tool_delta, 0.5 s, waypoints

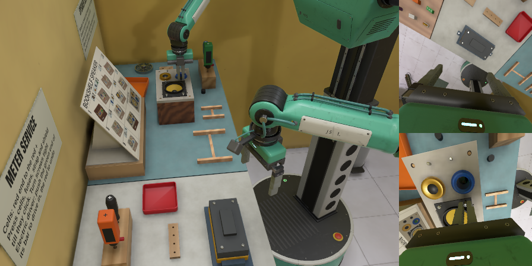R -93 798 1326, 0 100 0, 99 0 11, 8. L 140 630 576, 0 100 0, -46 0 89, 110. Base. Camera 963, -1 65 76, 100 1 0

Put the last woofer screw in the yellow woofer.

R499501506500500500492 L500500500500500500500 B500500500
